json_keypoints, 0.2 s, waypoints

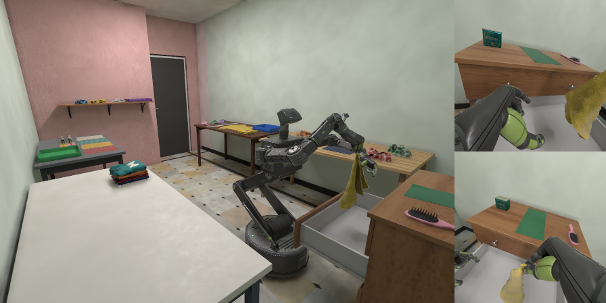R 494 69 1026, -1 42 -91, 100 3 1, 0, tips 15 43 125, 16 56 127, 7 45 62, -11 43 56, -22 42 51. L 472 294 825, 12 -76 -64, -99 -10 -6, 47, tips 15 -4 124, 15 -89 125, 6 -43 74, -10 -40 66, -22 -39 59. Base. Camera 1049 -1215 1370, -79 55 -27, 58 81 -2
{"right": {"points": [494.9, 18.5, 1135.1, 483.9, 68.5, 1026.1, 503.9, 69.2, 1026.2], "thumb": [15.1, 42.8, 125.5], "index": [16.0, 56.1, 126.8], "middle": [6.6, 45.2, 62.5], "ring": [-10.5, 43.3, 55.6], "little": [-22.0, 41.5, 51.1]}, "left": {"points": [458.0, 384.7, 901.8, 438.4, 290.5, 822.6, 505.3, 297.0, 827.0], "thumb": [14.8, -4.0, 124.2], "index": [15.1, -89.3, 125.3], "middle": [5.9, -43.5, 74.1], "ring": [-10.2, -40.3, 66.2], "little": [-21.5, -39.4, 59.5]}, "base": [0.0, 0.0, 0.000]}

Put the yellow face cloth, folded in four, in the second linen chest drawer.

{"right": {"points": [499.1, 18.8, 1135.0, 484.6, 67.9, 1026.0, 505.3, 70.2, 1026.2], "thumb": [20.4, 85.0, 102.7], "index": [25.0, 13.1, 101.3], "middle": [6.6, 44.4, 63.3], "ring": [-10.7, 43.7, 55.3], "little": [-21.4, 41.0, 51.8]}, "left": {"points": [458.2, 381.0, 901.0, 447.1, 287.9, 822.1, 496.4, 292.6, 825.1], "thumb": [14.8, -16.0, 124.2], "index": [15.1, -77.3, 125.3], "middle": [5.9, -43.9, 74.8], "ring": [-10.2, -40.4, 66.3], "little": [-20.9, -39.4, 58.4]}, "base": [0.0, -0.3, 0.000]}
